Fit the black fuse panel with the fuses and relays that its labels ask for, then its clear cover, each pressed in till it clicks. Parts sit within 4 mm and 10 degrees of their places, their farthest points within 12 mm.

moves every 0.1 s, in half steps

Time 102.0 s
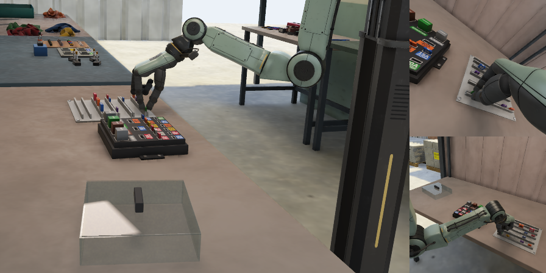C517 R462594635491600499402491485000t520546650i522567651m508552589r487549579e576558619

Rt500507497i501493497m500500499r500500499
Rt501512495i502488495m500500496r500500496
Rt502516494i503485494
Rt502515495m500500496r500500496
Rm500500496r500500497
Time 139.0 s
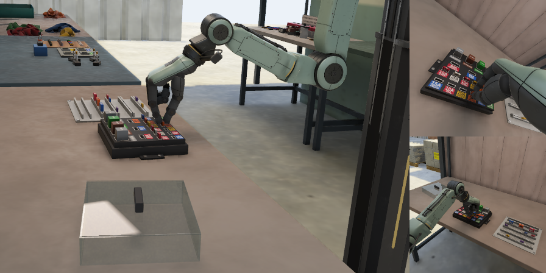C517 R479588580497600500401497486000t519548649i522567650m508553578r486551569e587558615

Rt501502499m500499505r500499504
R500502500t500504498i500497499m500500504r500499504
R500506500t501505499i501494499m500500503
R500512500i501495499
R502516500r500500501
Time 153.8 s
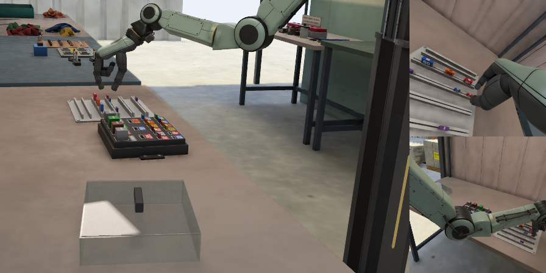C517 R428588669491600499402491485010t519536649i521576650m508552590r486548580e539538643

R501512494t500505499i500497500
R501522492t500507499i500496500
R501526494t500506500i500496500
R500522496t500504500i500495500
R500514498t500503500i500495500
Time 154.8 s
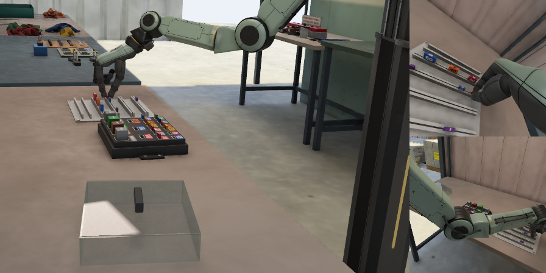C517 R428594667491600499402491485000t519545649i522566651m508552590r486548580e540539642

Rt501511496i501490496m500500496r500500497
Rt502516494i502486494r500500496
Rt501514495m500500496
Rt502514495m500500496r500500497
R500498500m500500496r500500497
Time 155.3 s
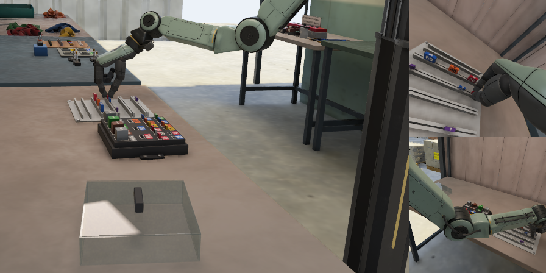C517 R428594667491600499402491485000t519547648i522565650m508553584r487549575e540539642

R500484500m500500496r500500497
R502466498m500500496r500501497
R512452481r500501497
R522446458m500500497r500501497
R534458433m500500497r500501497
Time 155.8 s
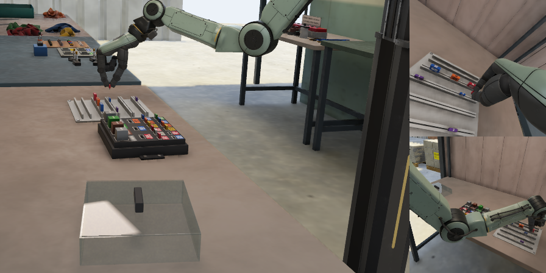C517 R431583661491600499402491485000t519547648i522565650m508553579r486550570e543541639

R546478416500498500500
R551494408m500501498r500501498
R549500408498498500500
R549502408
R551502408
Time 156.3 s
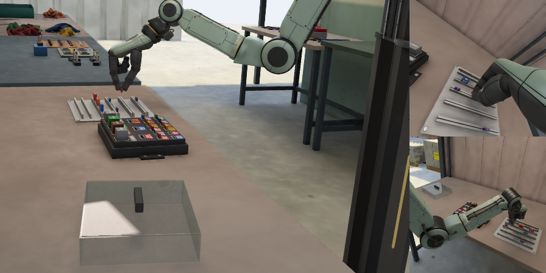C517 R445581637490600499402490484000t519547648i522565650m508554576r486551568e557551627

R551500406498498500500
R551500406
R551502408
R549502410500498500500
R549500410
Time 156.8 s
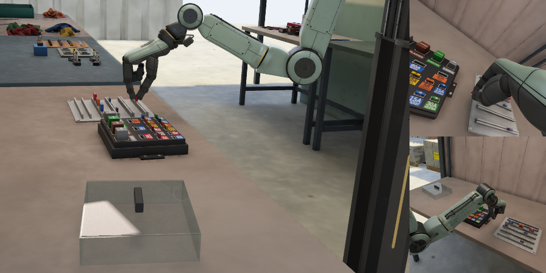C517 R458582611489599499402489483000t519547648i522565650m508554576r486551568e573556619

R549500410498498500500
R549500410
R549500410498498500500
R551500410
R551502410
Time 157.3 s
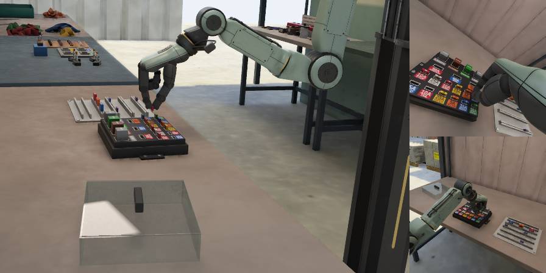C517 R472581586489599498402489482000t519547648i522565650m508554576r486551568e585558615

R549502410498498500500
R549502410
R544508420498498500500
R536516433
R522522460
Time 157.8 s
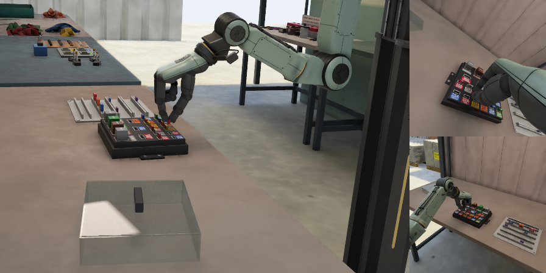C517 R484584565489599497402488481000t519547648i522565650m508554576r486551568e591558615

R510524483
R502516496
hold
hold
R500502502
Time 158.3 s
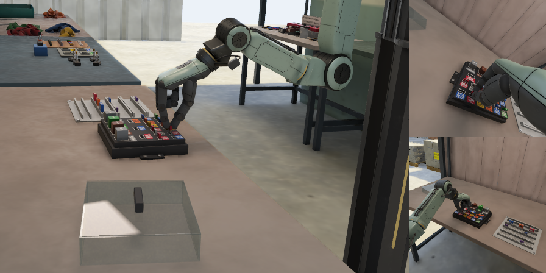C517 R484587564489599497402489481000t519547648i522565650m508554576r486551568e592558616

R500504502498502500500
R500508502
R500508502
R500508500
R500510500
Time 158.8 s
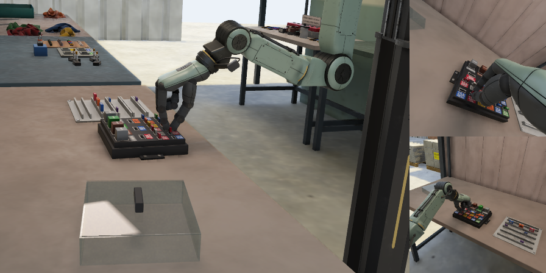C517 R484588564489599496402488482000t519547648i522566650m508554576r486551568e592558616

hold
hold
R500508500500500496500t502517494i503482493r500501500
R500510500503500494500t504526489i505473487
R500514502503500492500t504527488i505472486
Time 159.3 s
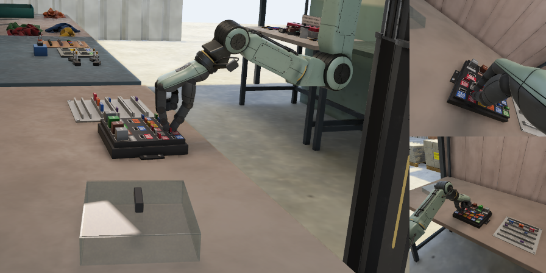C517 R484588564491600497402490482000t519548648i522565650m508554576r486552568e591558615

R500518502503500490500
R500520502503500490500i505472486
R502522500503500490500
R502524500
R504526502
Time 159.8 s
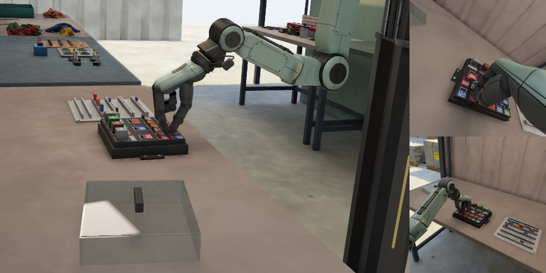C517 R484590564496600498402496482000t519549647i522565650m508554576r486552568e588558614

hold
hold
R502516502t503520492i504478491
R502510502t501507498i501492498
R500504502t500499500i500501500
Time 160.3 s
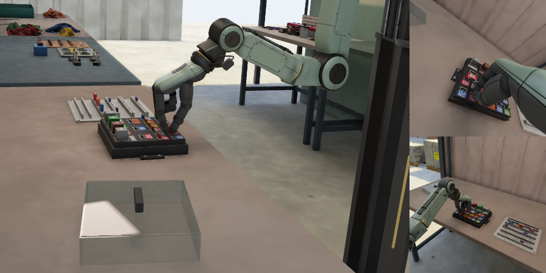C517 R484589564497600498402496482000t519548648i522566650m508554576r486552568e588558614

R500500500
R498498500i500501499
R498494502t500500499
R498482504t500498500i499503500
R495472510t500493500i499507500m500499503r500499503
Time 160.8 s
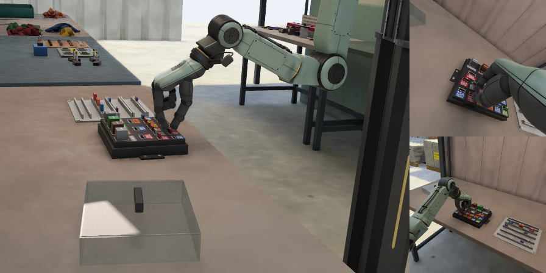C517 R484587565497600498402497482000t519545648i522569650m508554576r486552568e587558613

R481472534t500490501i498509501m500497505r500499506
R466478559m500499509r500499506
R456488578500500502500i499503500m500500505r500499507
R452496586i500501500m500500503r500499506
R449500588m500500503r500498505
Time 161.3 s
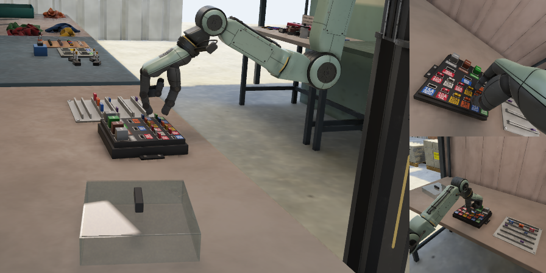C517 R473583583497600498402496482009t519536648i521577650m508552584r487550578e583557614

R449500588502502502500
R451500588m500500503
R451500590m500500503
R451500590502502502500
R451498588502502504500m500501502
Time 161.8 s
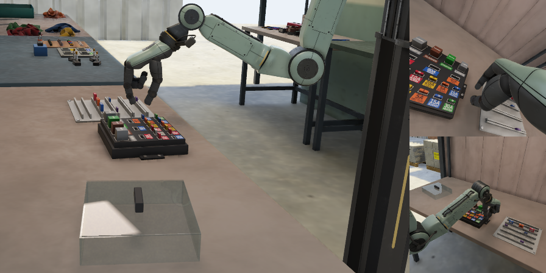C517 R460583608495600498402495483009t519536648i521577650m508552589r487548579e574556617

R451500588
R451500588
R449500588502502502500
R449500588502502504500
R451500588
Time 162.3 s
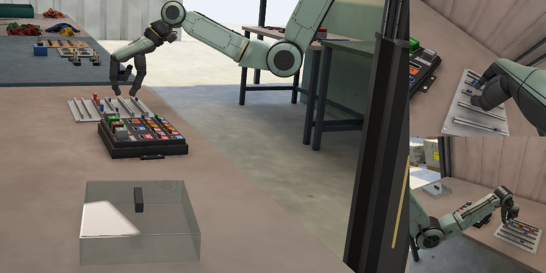C517 R446583632493600498402493484010t519536648i521577650m508552589r487548579e561552624

R451498588
R451498588
R452502586502502504500
R459510576
R466516563
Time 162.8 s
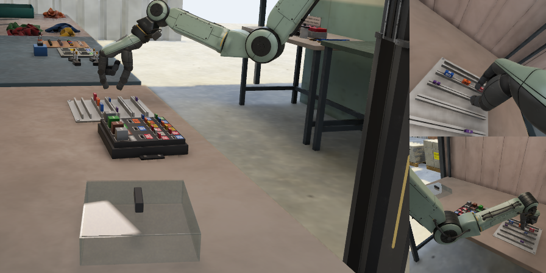C517 R433585655492600499402492484010t519536648i521577650m508552589r487548579e547545635

R478522538
R491522515
R498514502
hold
hold
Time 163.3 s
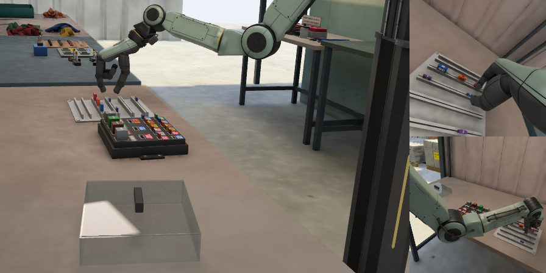C517 R431588659492600499402492484010t519536648i521577650m508552589r487548579e544543637

hold
R500512496t500501500i500497500
R501522492t500504500i500494500
R501524492
R498520496t500504500i501494500
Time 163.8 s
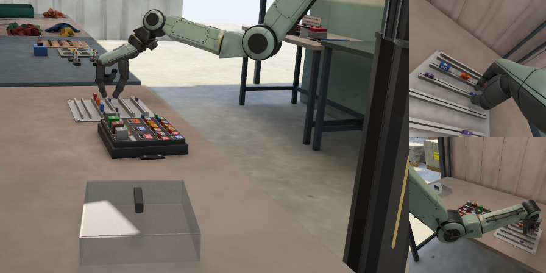C517 R431592658492600499402491484004t519539648i521572650m508552589r487548579e545543637

R500514500t500504500i501494500
R500508500i501494500
Rt500504500i501494500
Rt500504500i500495499
Rt500504500
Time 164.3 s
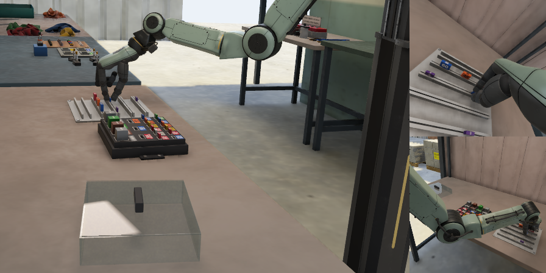C517 R431594658491600499402491484000t519544649i522565651m508552589r487548579e545543636

Rt500502499i500495498
Rt501508497i502490497m500500498r500500498
Rt502513495i503485495m500500496r500500496
Rt502515495i503485494
Ri502485494m500500496r500500496
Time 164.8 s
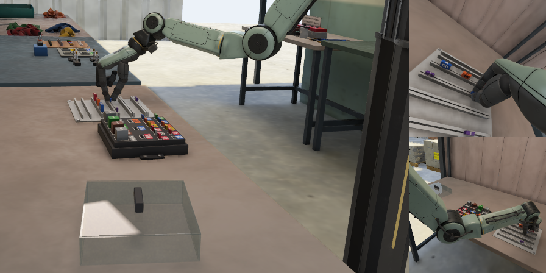C517 R431594658491600499402491484000t520545648i523563650m508553586r487548576e545543636

R500496500m500500496r500500497
R500484500m500500496r500500497
R502468498m500500496r500501497
R512452481
R522446460m500500496r500501497
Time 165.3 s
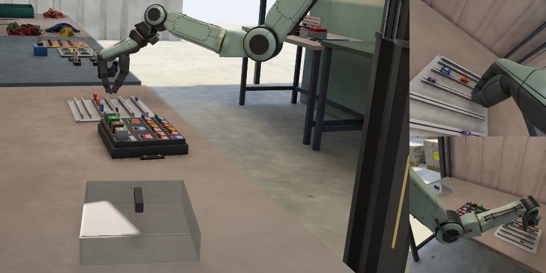C517 R433586655491600499402491484000t519545648i522563650m508553580r487549571e546544636

R534460437500500498500
R544478418500500496500m500501497r500501497
R549494410501500494500
R547500410
R549502408500500496500m500501499r500501499
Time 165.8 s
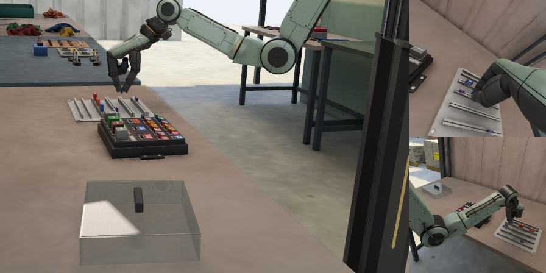C517 R445582632494600500401494485000t519545648i522563650m508554577r486550568e557550626

R549502408500500496500
R549500410500500496500
R549500410500500496500
R549502410498500496500
R547502410498500496500
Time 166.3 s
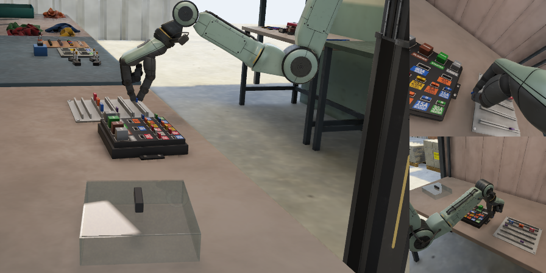C517 R458582607497600501401497485000t519545648i522563650m508554576r486551567e569555617

R547500410500500496500
R549500410500500496500
R549500410498500496500
R547500410500500496500
R549502410501500494500
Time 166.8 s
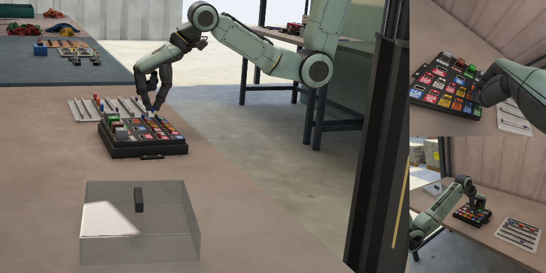C517 R472582583500600502401500486000t519545648i522563650m508554576r486551567e577557613

R549500410
R549500412498500496500
R546502414500500496500
R542508422500500496500
R534516435
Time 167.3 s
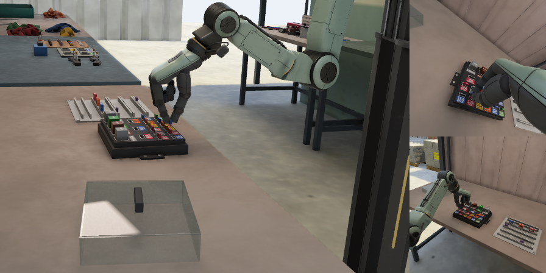C517 R484583560503600503401503486000t519545648i522563650m508554576r486551567e580557609

R520522462
R509524485
R502514496498500498500
hold
hold
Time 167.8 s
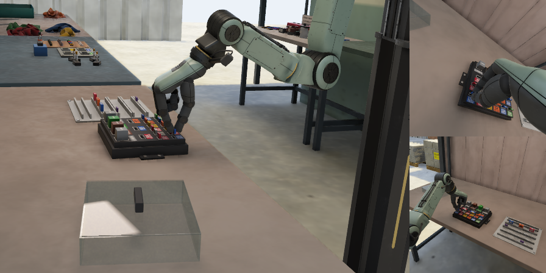C517 R486587556504600502401504486000t519545648i522563650m508554576r486551567e581557608

hold
R502502502500502504500
R502506502499506508500
R502508502
R500508500
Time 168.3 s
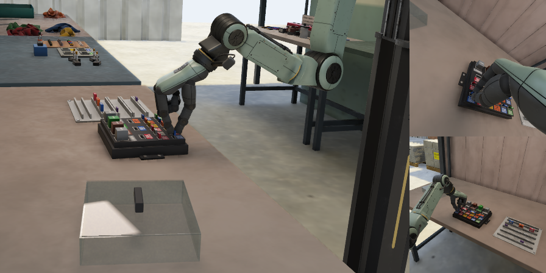C517 R487588556500600502401500489000t519545648i522563650m508554576r486551567e583557609

R500510500
R500510502
hold
hold
R502506500
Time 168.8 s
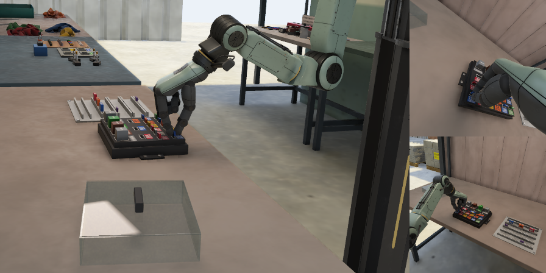C517 R486588556500600501401500489000t519545648i522563650m508554576r486551567e583557609

hold
Rt504518494i503483494
R502508502500500500500t505527488i505474488r500500501
R502510502t505529488i505472487
R504514502500500502500i505471486
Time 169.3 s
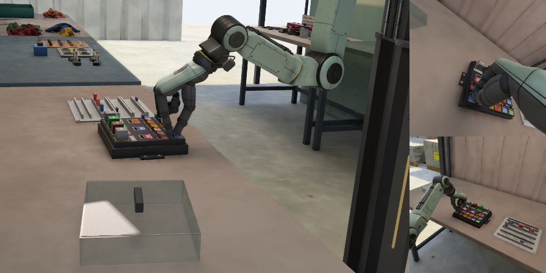C517 R486588556499600501401499489000t519546648i523563650m508554576r486551568e584557610

R504518502t505528488i505471486r500500499
R506522503500500502500
R506524503
R504524502
R504526502502500498500t504527489i505469485
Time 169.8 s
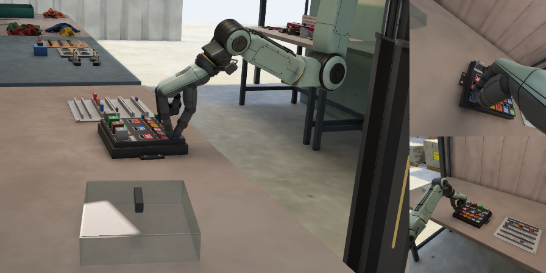C517 R486590556496600500401496489000t519546648i523563650m508554576r486551567e586557611

hold
hold
R502518502t502514495i502484494
R502512502t501500500i501500500
R500506502t500499500i500501500
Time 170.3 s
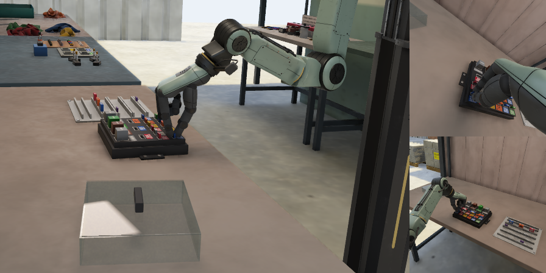C517 R487589556496600501401497489000t519545648i523564651m508554576r486551567e586558611

R500502502
R500498500t500500499i500501500
R500494500t500500499
R498482502t500496500i500505499m500500501r500500501
R493468507t501490501i499512499m500499506r500498506
